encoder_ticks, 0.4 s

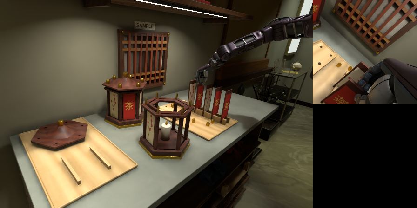R joints 90 71 -118 97 46 -41 70, 508 -389 185, 0 0 -100, 95 -31 0, 13, tips 13 26 104, 20 52 105, 5 51 105, -8 33 56, -18 32 50. Torso joints 851. Base. Camera 264 618 446, 42 -82 -37, -88 -48 6
3068,2858,709,3150,2577,1578,2848,13,13,26,104,20,52,105,5,51,105,-8,33,56,-18,32,50,851,0,0,2048

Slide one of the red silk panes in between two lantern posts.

3067,2859,711,3151,2577,1577,2847,0,13,32,105,20,45,105,5,43,105,-8,33,55,-18,32,50,851,0,0,2048
